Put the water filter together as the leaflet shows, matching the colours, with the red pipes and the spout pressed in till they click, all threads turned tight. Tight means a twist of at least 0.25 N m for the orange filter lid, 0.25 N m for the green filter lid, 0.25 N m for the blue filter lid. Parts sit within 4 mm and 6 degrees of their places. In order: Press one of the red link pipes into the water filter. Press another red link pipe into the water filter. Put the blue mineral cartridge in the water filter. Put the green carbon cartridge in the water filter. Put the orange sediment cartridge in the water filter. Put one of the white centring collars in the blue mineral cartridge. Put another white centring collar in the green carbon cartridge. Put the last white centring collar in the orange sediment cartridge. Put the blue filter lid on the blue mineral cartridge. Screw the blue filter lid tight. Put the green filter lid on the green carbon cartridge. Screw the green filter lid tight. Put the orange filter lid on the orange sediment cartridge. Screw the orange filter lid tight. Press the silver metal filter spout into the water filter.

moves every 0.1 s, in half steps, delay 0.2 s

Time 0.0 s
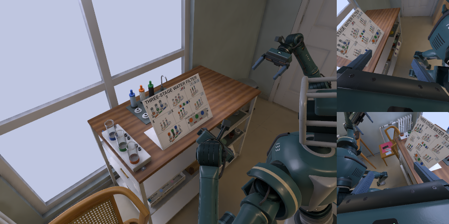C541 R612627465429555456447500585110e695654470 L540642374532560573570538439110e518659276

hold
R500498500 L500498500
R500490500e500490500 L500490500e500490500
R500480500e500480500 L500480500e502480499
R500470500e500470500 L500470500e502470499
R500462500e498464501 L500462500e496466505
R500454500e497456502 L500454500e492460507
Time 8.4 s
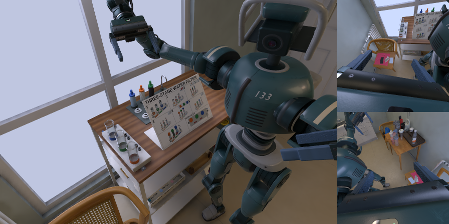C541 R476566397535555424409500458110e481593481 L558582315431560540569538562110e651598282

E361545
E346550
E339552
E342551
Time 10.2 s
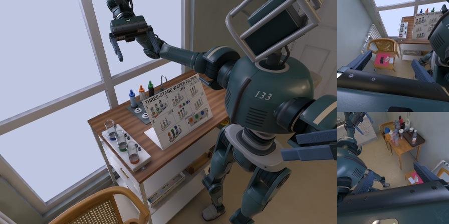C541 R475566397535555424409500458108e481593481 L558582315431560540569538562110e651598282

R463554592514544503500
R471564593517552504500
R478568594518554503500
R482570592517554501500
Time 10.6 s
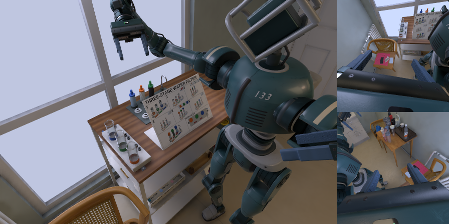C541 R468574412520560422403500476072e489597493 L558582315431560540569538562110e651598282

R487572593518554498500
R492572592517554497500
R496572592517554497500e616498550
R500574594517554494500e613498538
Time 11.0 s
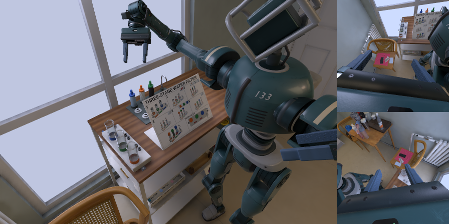C541 R464588432489569429401500515064e511599511 L558582315431560540569538562110e651598282

R504576594516552492500e607494525
R507578595515554490500e607488516
R511578592514554489500e597488508
R514576590511554488500e587486500
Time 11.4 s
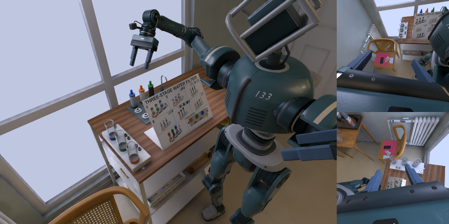C541 R464604451467578446414500551064e535598520 L558582315431560540569538562110e651598282

R517578591510554486500e582484496
R521578591509554485500e573482492
R526578590509554485500e562484490
R529580588508554483500
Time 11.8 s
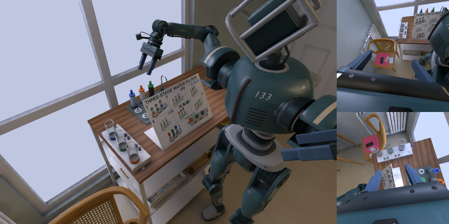C541 R467620471457585468441500581064e555595520 L558582315431560540569538562110e651598282

R532580586507554484500
R534580585504554483500
R539580584503554482500
R543582584501554483500e519490493
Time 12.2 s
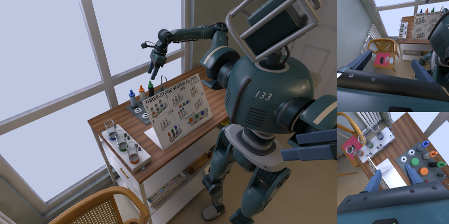C541 R472637490459591490477500597064e567591518 L558582315431560540569538562110e651598282

R545584580499554484500e511498495
R546584577497552483500e502500499
R551586579496554482500e498500501
R557588576494554483500e497506502
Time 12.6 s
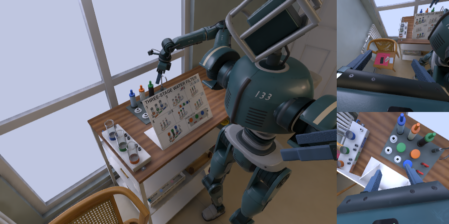C541 R481655507470595505516500599064e571588516 L558582315431560540569538562110e651598282

R562592572493554485500e499514503
R564592569492552486500e498520504
R565592563490548487500
R564590554492538491500e484504505
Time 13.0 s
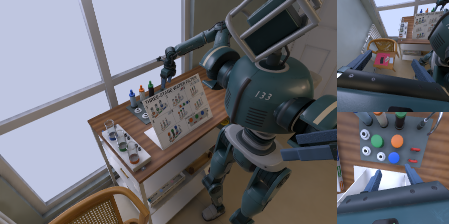C541 R493674524485598509553500585064e571590517 L558582315431560540569538562110e651598282

R563584544496526493500e471488506
R547566527e477490505
R532550513
R514528503
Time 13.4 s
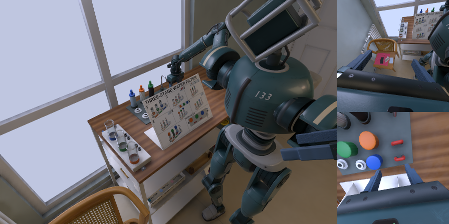C541 R507693535494600506575500566064e568591518 L558582315431560540569538562110e651598282

R504510500500500500500
hold
hold
hold
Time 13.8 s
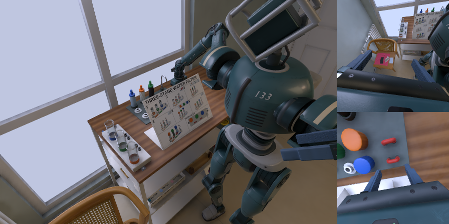C541 R511700537494600506576500565064e566592518 L558582315431560540569538562110e651598282

R499518506
R496538509
R495548510502500499500
R493546511
R494538509e480532505
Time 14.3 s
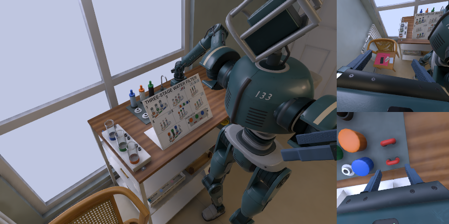C541 R511703538494600506576500565064e564595519 L558582315431560540569538562110e651598282

R494530509
R497518507
hold
hold
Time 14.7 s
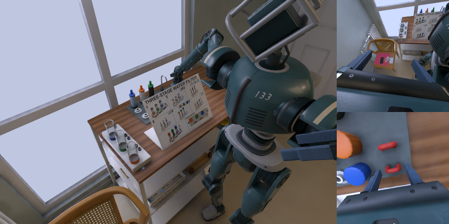C541 R509712540495600507576499565064e560601520 L558582315431560540569538562110e651598282

R502500499500500500470
R500500500
R500500500
hold
